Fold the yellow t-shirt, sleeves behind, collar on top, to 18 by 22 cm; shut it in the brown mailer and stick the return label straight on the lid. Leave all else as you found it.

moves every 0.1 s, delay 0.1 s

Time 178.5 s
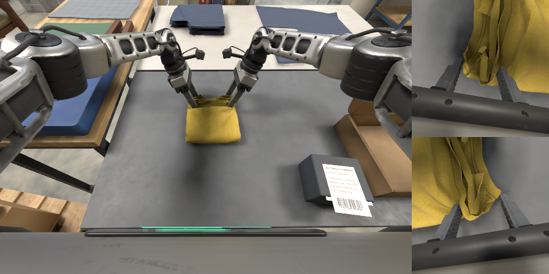C558 R522612361462591484500517599064e569540307 L490613360537591484500483401058e437540308 E500558

R501501497 L500501497500500500490
R501501496500500500490 L500501497500500500492
R500501496 L500501497
R500501496500500500490 L500501497500500500493
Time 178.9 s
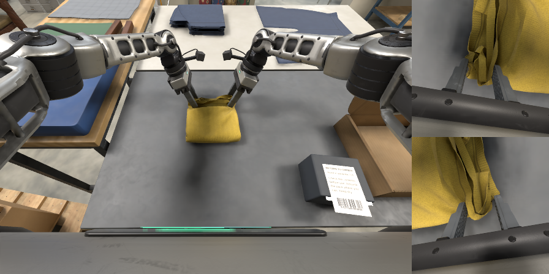C558 R522613360462591484500517599045e572539307 L490613359538591484500483401040e436539308 E500558

R500501496500500500490 L500501497
R500501496500500500490 L500500497500500500492
R500500496500500500490 L500500497
R500500497 L499500498500500500503
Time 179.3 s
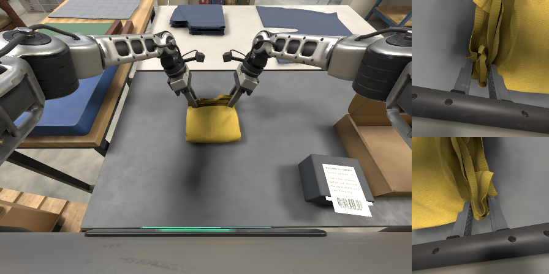C558 R522613358462591484500517599026e574539306 L490613358538591484500483401025e434539308 E500558

R500500498500500499503
L500500499
R500501500500500500500
R500501500
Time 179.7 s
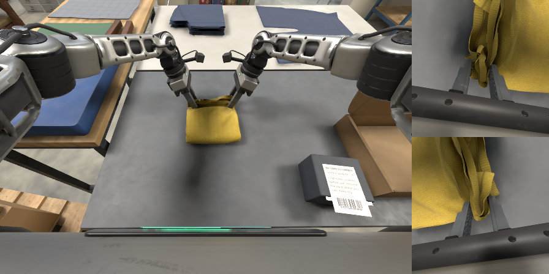C558 R522613357463592484500517599028e575538306 L490613357538591484501483401029e433539308 E500558

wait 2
L500501500
hold
R500500500500500500490 L500500499500500500490
R500500499500500500490 L500500499500500500490
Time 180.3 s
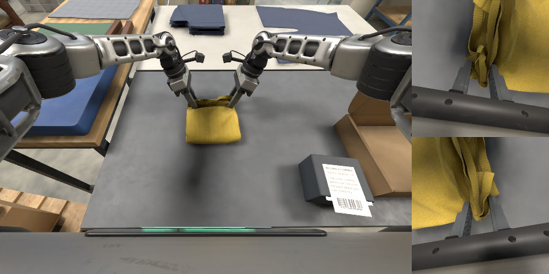C558 R522613357463591484500517599028e575539306 L490613357538591484500483401024e433539308 E500558

R500500498500500500493 L500500499500500500495
R500500498 L500500498
R500500498500500500491 L500500497500500500492
R500500497500500500491 L500500497500500500492
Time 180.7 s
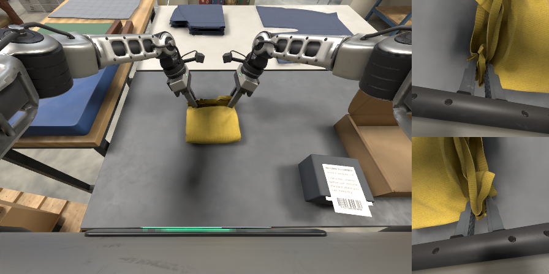C558 R522613356463591484500517599019e576538306 L490613356538591484500483402009e432538308 E500558

R500500497500500500494 L500501498500500500495
R500501498500500500494 L500501499
hold
hold
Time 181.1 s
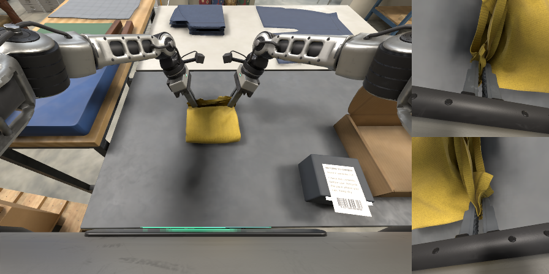C558 R522612355462591484500517599008e577538306 L490612355538591485500483401008e431538308 E500558

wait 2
R501496499501500500500 L500495499501500501500
R500490498503500500500 L500489498503500501500
R500487498504500500500 L500486497504500500500
R500485498504500500500 L500485497504500500500
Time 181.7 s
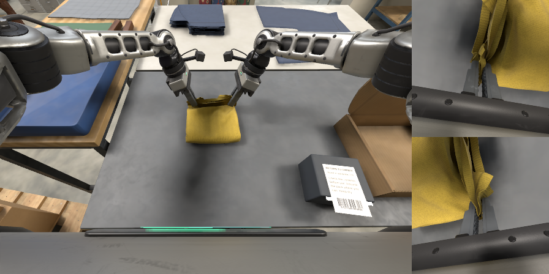C558 R522609355462592487500514599008e579536305 L490609355537592487500486401008e429536307 E500558

R500483495503500500500 L500482495503500500500e489483499
R500480493503500500500 L500480493502500500500e489480498
R500478491503500500500 L500479491502500500500e486482496
R500479491 L500479491502500500500e486484497
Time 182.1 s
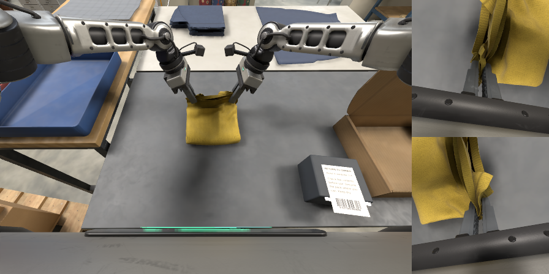C558 R522603353462592492500509600008e585531304 L490603352537592491501491400008e424530307 E500558

R500479491502500500500 L500479491502500500500
R500478491503499500500 L500478491502500500500
R501479488 L500479488502500500500
R500479486502500500500 L500479486503500500500
